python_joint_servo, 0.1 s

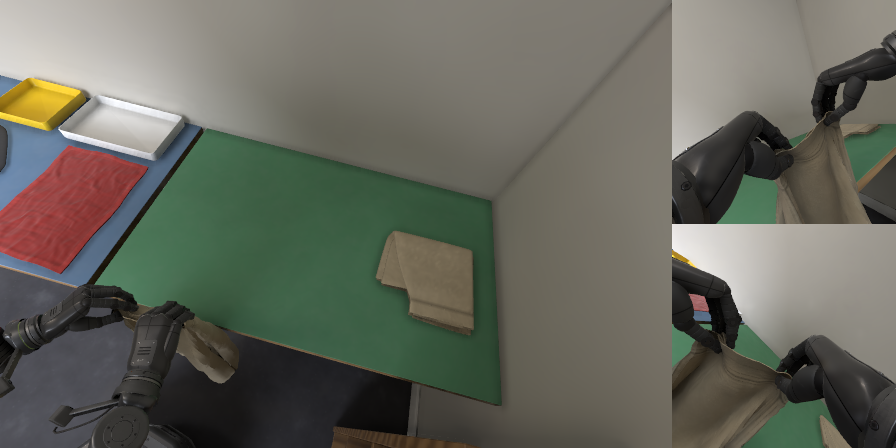R joints 49 45 -68 110 0 -37 58, 543 -96 215, 56 19 -81, 69 43 58, 0, tips 16 43 122, 21 57 125, 3 54 125, -12 51 122, -27 53 109. L joints 20 26 -45 101 -29 -15 83, 519 10 184, 55 -61 -57, -69 6 -72, 0, tips 15 -39 124, 20 -55 126, 4 -54 125, -12 -48 122, -28 -49 109. Torso joints 378. Base. Camera 499 -410 885, 52 15 -84, 44 -89 11
right.servo_j([0.848, 0.788, -1.192, 1.918, 0.008, -0.651, 1.021])
right.gripper.move(0.000)
right.move_thumb(0.016, 0.043, 0.122)
right.move_index(0.021, 0.057, 0.125)
right.move_middle(0.003, 0.054, 0.125)
right.move_ring(-0.012, 0.051, 0.122)
right.move_little(-0.027, 0.053, 0.109)
left.servo_j([0.343, 0.450, -0.777, 1.756, -0.506, -0.262, 1.447])
left.gripper.move(0.000)
left.move_thumb(0.015, -0.039, 0.124)
left.move_index(0.020, -0.055, 0.126)
left.move_middle(0.004, -0.054, 0.125)
left.move_ring(-0.012, -0.048, 0.122)
left.move_little(-0.028, -0.049, 0.109)
torso.move(0.378)
base.move(0.000, 0.000, 0.000)

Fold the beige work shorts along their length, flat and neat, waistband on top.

right.servo_j([0.804, 0.781, -1.174, 1.876, -0.001, -0.593, 1.054])
right.move_thumb(0.018, 0.060, 0.115)
right.move_index(0.020, 0.047, 0.121)
right.move_middle(0.004, 0.049, 0.123)
left.servo_j([0.391, 0.478, -0.849, 1.758, -0.458, -0.348, 1.418])
left.move_thumb(0.018, -0.060, 0.115)
left.move_index(0.020, -0.040, 0.120)
left.move_middle(0.004, -0.049, 0.123)
